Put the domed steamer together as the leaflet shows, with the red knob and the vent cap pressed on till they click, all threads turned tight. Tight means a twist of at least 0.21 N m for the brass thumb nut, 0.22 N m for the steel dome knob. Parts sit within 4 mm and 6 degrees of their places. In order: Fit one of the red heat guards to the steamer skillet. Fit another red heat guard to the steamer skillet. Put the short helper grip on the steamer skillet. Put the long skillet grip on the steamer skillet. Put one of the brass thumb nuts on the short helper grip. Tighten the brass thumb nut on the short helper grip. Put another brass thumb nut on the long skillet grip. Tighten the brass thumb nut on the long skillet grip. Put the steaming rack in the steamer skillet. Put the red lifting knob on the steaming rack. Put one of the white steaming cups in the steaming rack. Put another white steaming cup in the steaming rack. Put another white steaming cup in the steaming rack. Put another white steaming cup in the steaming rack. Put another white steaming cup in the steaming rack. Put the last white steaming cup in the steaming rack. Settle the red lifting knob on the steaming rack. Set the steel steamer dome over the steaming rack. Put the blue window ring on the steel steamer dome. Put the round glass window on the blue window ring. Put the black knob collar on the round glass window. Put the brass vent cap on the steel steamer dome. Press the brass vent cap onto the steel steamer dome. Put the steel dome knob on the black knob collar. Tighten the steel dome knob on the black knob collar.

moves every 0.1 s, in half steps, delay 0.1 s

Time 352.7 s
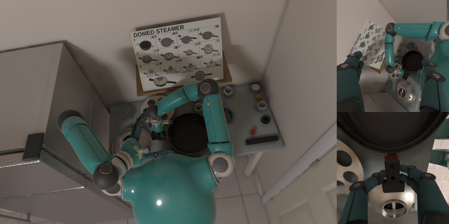C559 R451808398500600499511499401024t500479645i512520646m488520646e518717405 L464689339547545576537568437126t500575645i512426647m488426647e390679351

R503500500498500501500
hold
hold
R501504502
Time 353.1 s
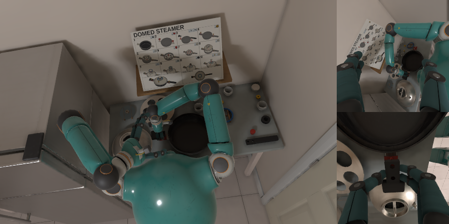C559 R451808398499600498511498401024t500479645i512520646m488520646e519717405 L464689339547545576537568437126t500575645i512426647m488426647e390679351

R504508502501498502500
R504510502
R501510502
R498512501
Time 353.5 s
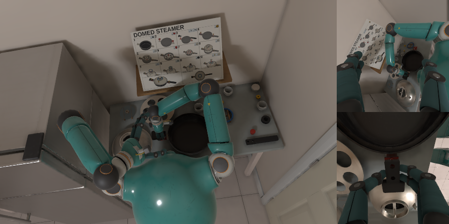C559 R452809399498600499512499401024t500479645i512520646m488520646e519718405 L464689339547545576537568437126t500575645i512426647m488426647e390679351

R500512500
R500512500
R500510500
R500510500
